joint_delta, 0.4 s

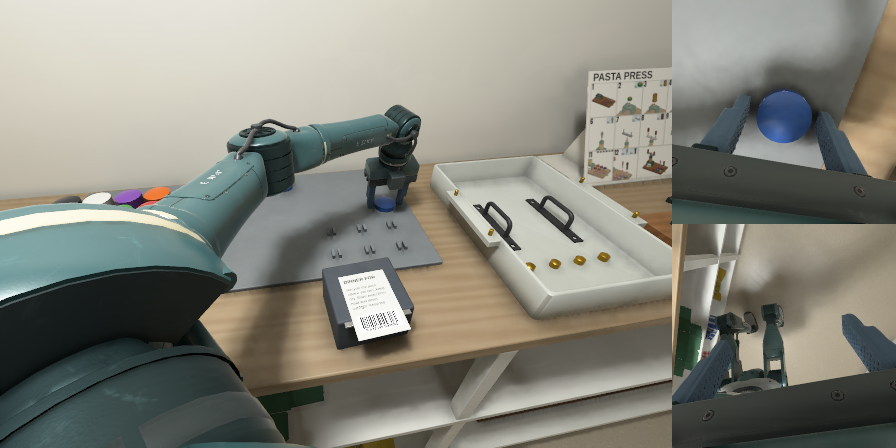R joints -17 141 43 87 -41 103 -149, 391 -279 400, 0 0 -100, 0 -100 0, 110. L joints 80 40 -81 50 -107 82 -113, 618 411 26, 11 14 -98, 83 -56 1, 66. Torso joints 315. Base. Head 45 39. Camera 90 60 454, 55 55 -63, 70 -71 0

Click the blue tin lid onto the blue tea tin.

L500500500500500500500477 B500500500
